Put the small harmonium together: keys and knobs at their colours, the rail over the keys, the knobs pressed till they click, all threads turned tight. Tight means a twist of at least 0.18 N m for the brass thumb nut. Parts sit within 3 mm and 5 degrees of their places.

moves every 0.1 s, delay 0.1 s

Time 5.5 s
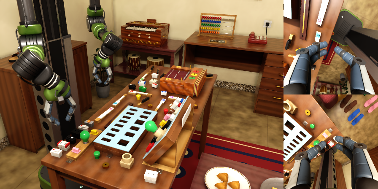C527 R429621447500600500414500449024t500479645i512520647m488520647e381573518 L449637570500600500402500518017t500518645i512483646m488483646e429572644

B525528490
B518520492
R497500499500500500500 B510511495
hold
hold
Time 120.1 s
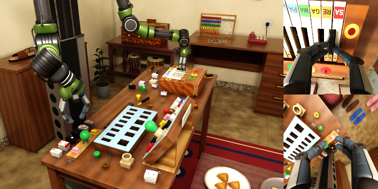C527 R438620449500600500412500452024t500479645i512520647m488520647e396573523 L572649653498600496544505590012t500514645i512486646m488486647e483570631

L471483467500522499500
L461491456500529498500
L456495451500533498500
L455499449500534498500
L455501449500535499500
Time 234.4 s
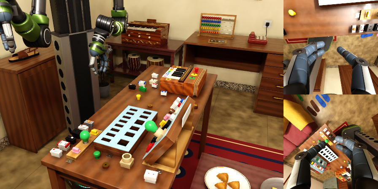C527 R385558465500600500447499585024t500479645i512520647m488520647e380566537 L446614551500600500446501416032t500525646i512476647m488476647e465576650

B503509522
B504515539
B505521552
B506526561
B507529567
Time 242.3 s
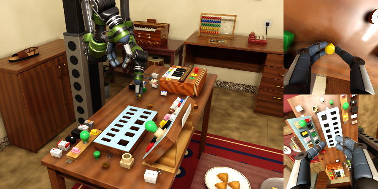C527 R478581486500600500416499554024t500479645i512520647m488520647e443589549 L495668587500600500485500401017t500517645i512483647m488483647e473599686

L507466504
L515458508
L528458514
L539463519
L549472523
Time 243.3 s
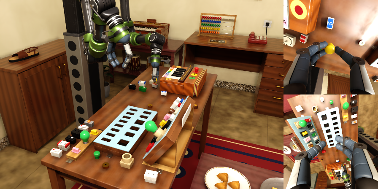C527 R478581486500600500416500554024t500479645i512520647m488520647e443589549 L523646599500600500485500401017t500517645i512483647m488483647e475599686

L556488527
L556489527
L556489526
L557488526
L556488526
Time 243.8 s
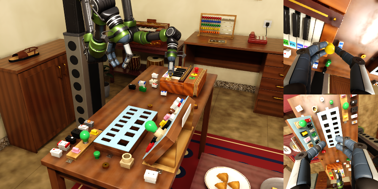C527 R478581486500600500416500554024t500479645i512520647m488520647e443589549 L548641610500600500485500401017t500517645i512483647m488483647e484598681

L556488527
L556488527
L556489527
L553492525
L547496523
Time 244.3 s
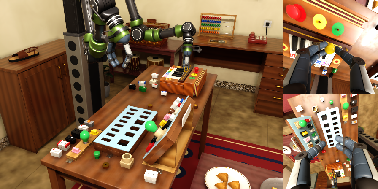C527 R478581486500600500416500554024t500479645i512520647m488520647e443589549 L573636621500600500485500401017t500517645i512483647m488483647e499594677

L533504516
L517512510
L505512504
L501508502
hold
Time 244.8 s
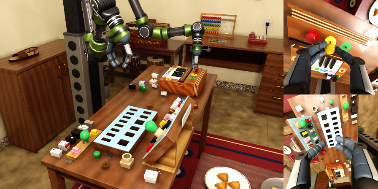C527 R478581486500600500416499554024t500479645i512520647m488520647e443589549 L586639627500600500485500401017t500517645i512483647m488483647e509591676

hold
hold
hold
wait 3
L499503500
L499507500
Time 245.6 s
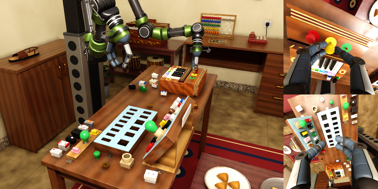C527 R478581486500600500416499554024t500479645i512520647m488520647e443589549 L586639627500600500485500401017t500517645i512483647m488483647e509591676

L499510500
L499509501
L499509501
L499508501
hold
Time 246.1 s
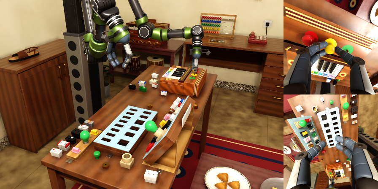C527 R478581486500600500416499554024t500479645i512520647m488520647e443589549 L586643627500600500485500401017t500517645i512483647m488483647e508591676

hold
hold
Lt500484493i500516493m500515494
L499500502t500472485i500525488m500525489
L499503502t500463476i500533482m500533483
L499506501t500463475m500533482
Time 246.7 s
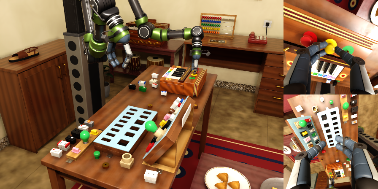C527 R478581486500600500416500554024t500479645i512520647m488520647e443589549 L586644627500600500485500401016t500516645i512484646m488483646e508591676

L499510501t500463476i500533482
L499512502t500464477
L499515502
L499518502t500464475i500532483m500533483
hold
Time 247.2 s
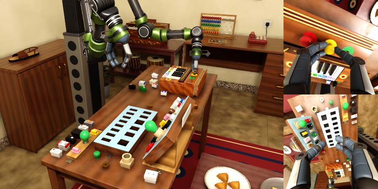C527 R478581486500600500416500554024t500479645i512520647m488520647e443589549 L586645627501600500485500401014t500515644i512484646m488484646e509590676

L499517502
hold
hold
L499511502
L499506502
L499501502
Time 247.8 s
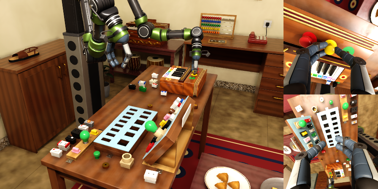C527 R478581486500600500416500554024t500479645i512520647m488520647e443589549 L586645627501600500485501401014t500515643i512484645m488484645e509590676

L499497502
R500499502 L499496502
hold
hold
hold
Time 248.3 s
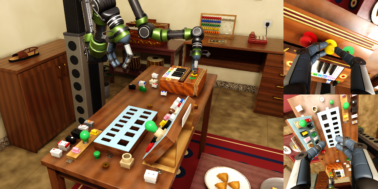C527 R479581486499600500416499554024t500479645i512520647m488520647e443589549 L586645627500600501485501401014t500516643i512484646m488484646e508591676

hold
hold
Rt500496500i500504500m500504500 Lt500479490i500517493m500517493
Lt500499500i500501500m500501500
Lt500501500i500499500m500499500
Lt500502500i500497500m500497500
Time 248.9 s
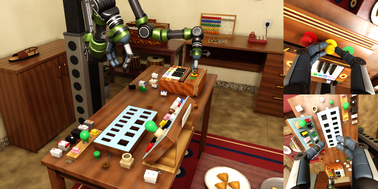C527 R478581486500600500416499554031t500475645i512523647m488523647e443589549 L586645627500600500485500401018t500518644i512483646m488483646e508591676

Lt500501499
Lm500498500
Li500499500
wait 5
R498504499500499500500 L499494501
R495513496500497500500 L499485501
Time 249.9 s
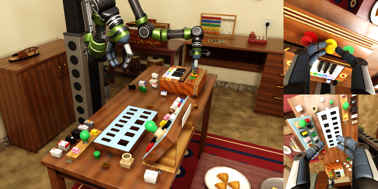C527 R478581486500600500416499554032t500475645i512524647m488524647e443589549 L586644627500600500485500401022t500520643i512481646m488480646e508591676

R491526492500493500500 L496476508500498500500
R487538487500490500500 L491472522500494500500t500501501i500498500m500498500
R483548484500488499500 L485473537500490500500t500502501i500497500m500497500
R481553482500487499500 L480478549500486500500t500503501
R481556481499486499500 L477483556500484500500t500503501
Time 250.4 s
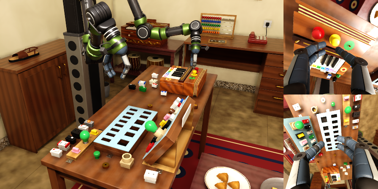C527 R475593481499600501411499545032t500475645i512524647m488524647e439592553 L584635633500600500491500400024t500521644i512479646m488479646e505593679

R481557480499485500500 L477486559500483500500
R481558480499485500500 L476488560500484500500t500502501i500499500
R481558479499485500500 L477488559500484500500
R481558479499486500500 L476489559501483501500
R481558479499486500500 L476488560501483501500
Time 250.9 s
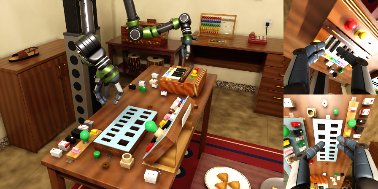C527 R466619472500600500403499524032t500475645i512524647m488524647e435593556 L574629658501600499515499401029t500524645i512477646m488477646e489598688

R481558480500486500500 L476489560501483501500
R481558480500485499500 L476489560500483500500
R482556481499485499500 L477489558501484500500
R482553481499486500500 L478489555501485500500
R485545484499488500500 L481491548501487500500
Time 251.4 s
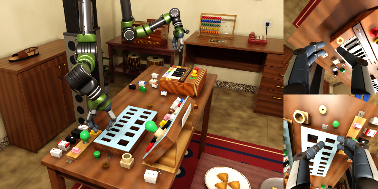C527 R458645463500600501400500503032t500475645i512524647m488524647e432590549 L564624683501600499540499408030t500524645i512477646m488477646e477599691

R488535488499491500500 L485493539500489500500
R492523493499494500500 L490495526500493500500
R495512497 L495497515501496501500
R498504499
R499501500 L499500503
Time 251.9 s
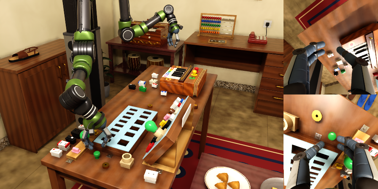C527 R454659457500600500401500490032t500475645i512524647m488524647e431586540 L559621698501600499553499415030t500524645i512477646m488477646e473599690

L499500501500500500500
hold
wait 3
R500499502
R500498503 L500500502
hold
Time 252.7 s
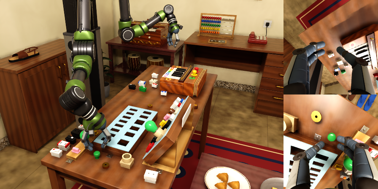C527 R454660457500600500401500490032t500475645i512524647m488524647e431586540 L558621699500600500553500415030t500524645i512477646m488477646e473599691

R500498502
hold
hold
R499505500500499500500 L500500501
R499512498
R498517498
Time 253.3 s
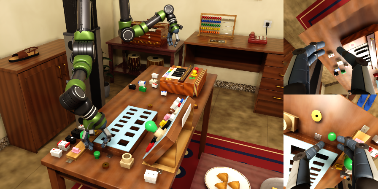C527 R454660457500600500401500489032t500475645i512524647m488524647e431586540 L559621699500600500553500415030t500524645i512477646m488477646e473599691

R499517497
R499515499 L499500501
R499513500
hold
R499503501
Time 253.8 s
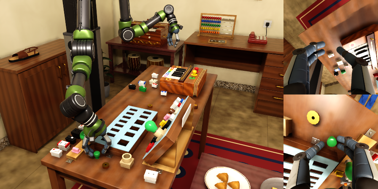C527 R453667456500600500401500489032t500475645i512524647m488524647e432583536 L559621699500600500553500415030t500524645i512477646m488477646e473599691

hold
hold
hold
Rt500505500i500494500m500494500
hold
Rt500505500
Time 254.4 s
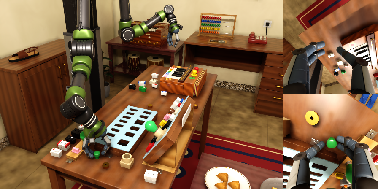C527 R453668456500600500401500489028t500477645i512522647m488522647e431583535 L559621699500600500553500415030t500524645i512477646m488477646e473599691

Rt500505500i500494500m500494500
Rt500505500i500494500m500494500
Rt500500499i500499500
Rt500505498i500496498m500496498
Rt500511496i500492497m500493497
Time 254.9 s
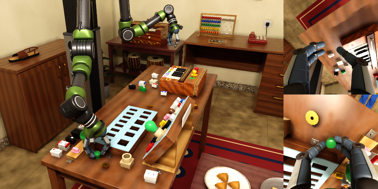C527 R453668456500600500401500489020t500480646i512517647m488516648e431583535 L559621699500600500553500415030t500524645i512477646m488477646e473599691

Rt500514495i500491496m500492496
Rt500510496i500493497m500493497
Rt500510496i500492497m500492497
hold
Rt500510497i500491497m500491497
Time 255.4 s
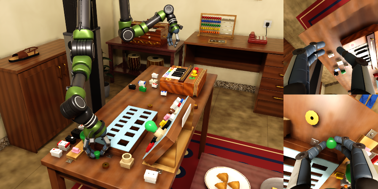C527 R453668456500600500401500489018t500482645i512517647m488517647e431583535 L559621699500600500553500415030t500524645i512477646m488477646e473599691

hold
hold
R500488502
R501476503t500511496i500490497m500490497
R506463510500499500500
R513456518501497500500t500512496
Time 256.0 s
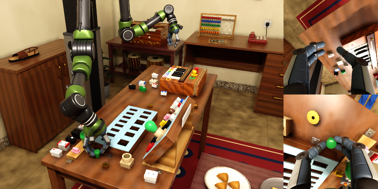C527 R453665456500600500401500489018t500482645i512517646m488516647e431584537 L559621699500600500553500415030t500524645i512477646m488477646e473599691

R523459531501495500500i500489496m500489496
R532467541500494500500t500513495
R538479549500493499500
R541486552500493499500
R541491554501493500500
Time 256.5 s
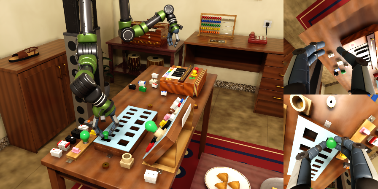C527 R464650469500600500402500482017t500482645i512516647m488516647e434592552 L559621699500600500553500415030t500524645i512477646m488477646e473599691

R541493553501493500500
R540494553501492500500
R540494553500492499500
R541494553500492499500
R541494553500493499500
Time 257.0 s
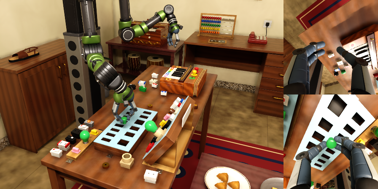C527 R482647492500600500404500471017t500482645i512516647m488516647e436597568 L559621699500600500553500415030t500524645i512477646m488477646e473599691

R541493553501493500500
R540493553501493500500
R540493552501493499500
R540494552500493499500
R540494552500492499500
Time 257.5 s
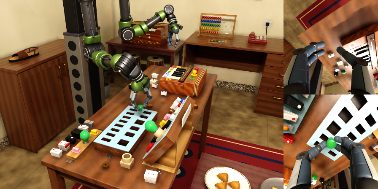C527 R501644515500600500408500461017t500482645i512516647m488516647e436598578 L559621699500600500553500415030t500524645i512477646m488477646e473599691

R541494553500492499500
R541493553501492499500
R541494553501493500500
R540494552501493500500
R540494552501493499500
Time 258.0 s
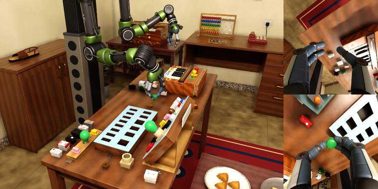C527 R519642538500600500413500450017t500482645i512516647m488516647e437599582 L559621699500600500553500415030t500524645i512477646m488477646e473599691

R540493552501492499500
R540493552500492499500
R540493552500493499500
R541493552500493499500
R541494552501493500500
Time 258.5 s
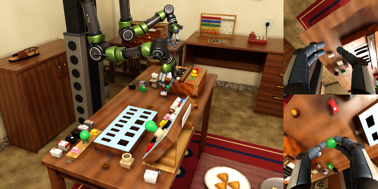C527 R537639560500600500419500441017t500482645i512516647m488516647e444598582 L559621699500600500553500415030t500524645i512477646m488477646e473599691

R541493552501492500500
R540493552501492499500
R540493552500492499500
R540493552500493499500
R540493552501493499500
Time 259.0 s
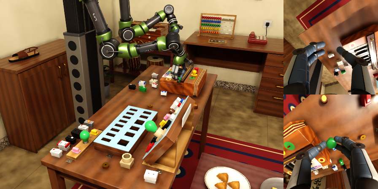C527 R556637583499600500427500432017t500482645i512516647m488516647e458594584 L559621699500600500553500415030t500524645i512477646m488477646e473599691

R540494552501493499500
R540494552501493499500
R539496550500493500500t500512496m500488495
R535499545500493500500
R524507531
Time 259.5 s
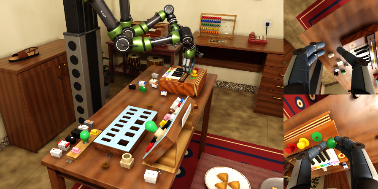C527 R574635606499600500434500425017t500482645i512516647m488516647e476586590 L559621699500600500553500415030t500524645i512477646m488477646e473599691

R512513517
R503513506501499499500
R500508501
hold
hold
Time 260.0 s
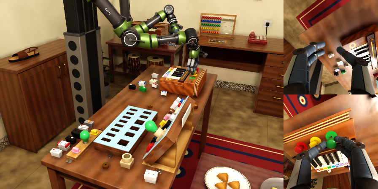C527 R581639614499600500438500422017t500482645i512516646m488516646e483582593 L559621699500600500553500415030t500524645i512477646m488477646e473599690

hold
hold
hold
hold
hold
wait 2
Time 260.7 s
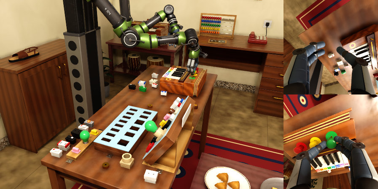C527 R581639614500600501438500422017t500482645i512516646m488516646e483582593 L559621699500600500553500415030t500524645i512477646m488477646e473599691

R498499498
hold
hold
R498499499
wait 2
R499504499
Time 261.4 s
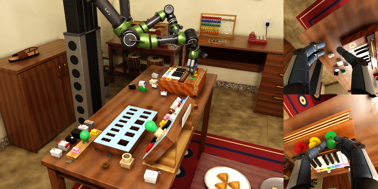C527 R580639614500600501438500422017t500482645i512516646m488516646e483582593 L559621699500600500553500415030t500524645i512477646m488477646e473599691

R499508499
R499510499
R498508499
R498508499
R498507499
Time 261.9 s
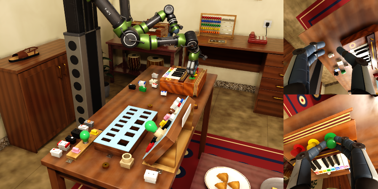C527 R580643614500600501438500422017t500482645i512516646m488516646e483582593 L559621699500600500553500415030t500524645i512477646m488477646e473599691

R498505499
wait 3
Rt500517493i500486494m500486494
R499500499t500529485i500476489m500476489
R499503499t500538476i500469483m500469483
R498506499i500469483m500468482
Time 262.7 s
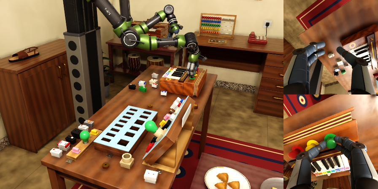C527 R580644614500600501438500422016t500482645i512516646m488515646e483582593 L559621699500600500553500415030t500524645i512477646m488477646e473599691

R498509499
R498512499
R498515498m500469483
R498518498t500537476m500469484
hold
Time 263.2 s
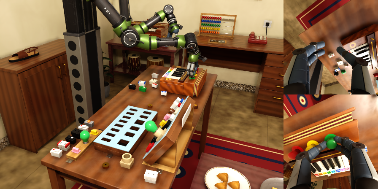C527 R581645614501600501438501422015t500484644i512515646m488515645e484581593 L558621699500600500553500415030t500524645i512477646m488477646e473599691

R497518498
hold
hold
R497511498
R497506498
R497501498500500500500
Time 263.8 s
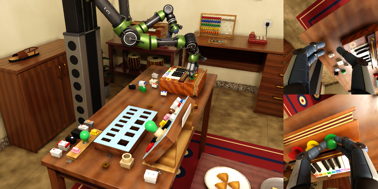C527 R581645614500600500438501422015t500484643i512516645m488515645e485581593 L558621700500600500553500415030t500524645i512477646m488477646e473599691

R497497498
R497496498
hold
hold
R498497498
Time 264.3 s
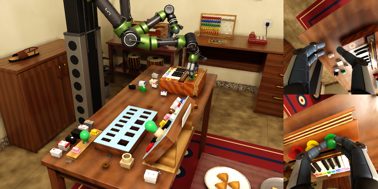C527 R581645614500600500438500422015t500484644i512516645m488515645e483582593 L559621699500600500553500415030t500524645i512477646m488477646e473599691

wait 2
Rt500521491i500483494m500484494
Rt500501500i500499500m500499500
Rt500499500i500501500m500501500
Rt500498500i500503500m500503500
Rt500498499i500504500m500504500
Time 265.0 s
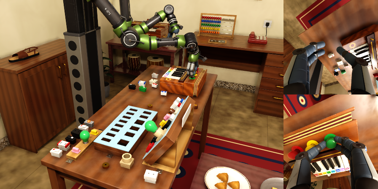C527 R580645614500600500438500422019t500480645i512516646m488516646e483582593 L559621699500600500553500415030t500524645i512477646m488477646e473599690

Rt500497499i500507500m500507500
Rt500495500m500507500
Rt500494500i500505500
Rt500497501
Rt500500501i500502501
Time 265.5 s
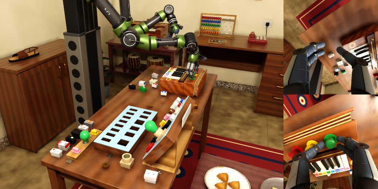C527 R580645613500600500438500422032t500474645i512523646m488523646e483582593 L559621699500600500553500415030t500524645i512477646m488477646e473599690

Rt500501501
hold
Rm500501501
hold
R499493499500501500500
R501483499500501499500
R504469498500501497500
R508455496501501494500
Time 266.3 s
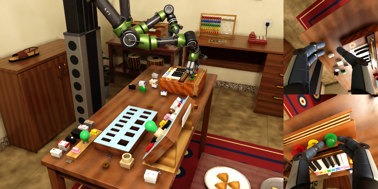C527 R581641613501600500437501422034t500474646i512525647m488525647e483582593 L559621699500600500553500415030t500524645i512477646m488477646e473599691

R507447487501497492500
R503445475501492491500
R496454461499485490500
R490468447497479489500
R485482439495475490500
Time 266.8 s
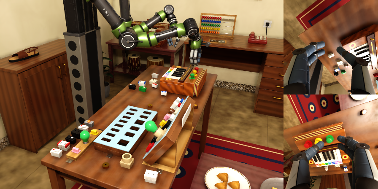C527 R583620604514599501447508416034t500474646i512525647m488525647e481583589 L559621699500600500553500415030t500524645i512477646m488477646e473599691

R483491435493473490500
R483497434490473491500
R483499434488474491500
R484501434486474491500
R484502434484474491500
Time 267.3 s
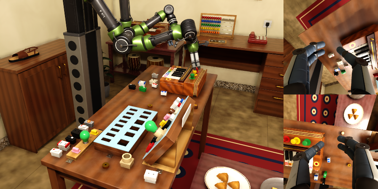C527 R576617576529596497485501401034t500474646i512525647m488525647e476586579 L559621699500600500553500415030t500524645i512477646m488477646e473599691

R485502434481474492500
R486502434478473492500
R486502435476473493500
R486502435474472495500
R485501435472471497500
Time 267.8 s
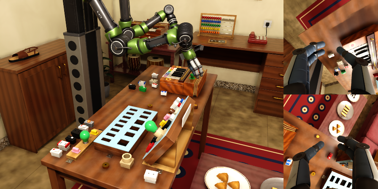C527 R571618546544588483523471407034t500474646i512525647m488525647e473587571 L559621699500600500553500415030t500524645i512477646m488477646e473599691

R485499435470470498500
R482498436469469501500
R479498438468468504500
R473498441469467509500
R467498445471466514500
